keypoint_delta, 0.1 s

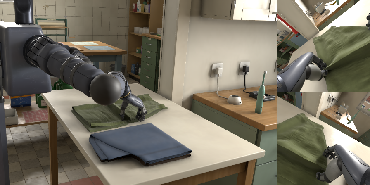R -14 483 1268, -12 98 17, 89 3 46, 60, tips 15 10 124, 21 85 125, 4 86 125, -13 85 122, -28 87 109. L -138 483 1464, 3 100 -1, -85 2 -53, 2, tips 16 -42 125, 23 -56 127, 4 -61 125, -13 -51 122, -27 -53 110. Base. Camera 502, 1 28 96, 100 -5 0

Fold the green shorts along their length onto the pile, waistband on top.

R496502497502499501494500496t500500500m500498500r500499500l500499500 L500503499502500503494501498t501483493i498515494m500502499r500500500l500500500
